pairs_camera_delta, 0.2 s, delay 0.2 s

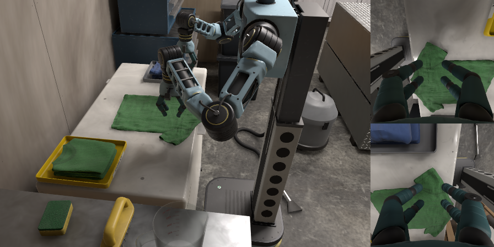R -1 -269 1432, -1 83 55, 99 8 -10, 35, tips 19 -25 131, 19 25 131, -19 25 131, -19 -25 131. L -48 -48 1127, 1 79 61, -99 -7 11, 34, tips 19 25 131, 19 -25 131, -19 -26 131, -19 26 131. Base. Camera 764, 1 -81 -59

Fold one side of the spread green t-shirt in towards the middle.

R: position x=-13 y=-9 z=-3 rotation rx=+2.3 ry=+0.0 rz=+0.0 grip=+1 thumb thumb_x=+0 thumb_y=+0 thumb_z=+0 index index_x=+0 index_y=+0 index_z=+0 middle middle_x=+0 middle_y=+1 middle_z=+0 ring ring_x=+0 ring_y=+0 ring_z=+0 | L: position x=-13 y=-8 z=-4 rotation rx=-2.0 ry=-0.6 rz=+0.7 grip=-1 thumb thumb_x=+0 thumb_y=-1 thumb_z=+0 index index_x=+0 index_y=+0 index_z=+0 middle middle_x=+0 middle_y=+0 middle_z=+0 ring ring_x=+0 ring_y=+1 ring_z=+0 | base forward=+0 left=+0 turn_left=+0.0
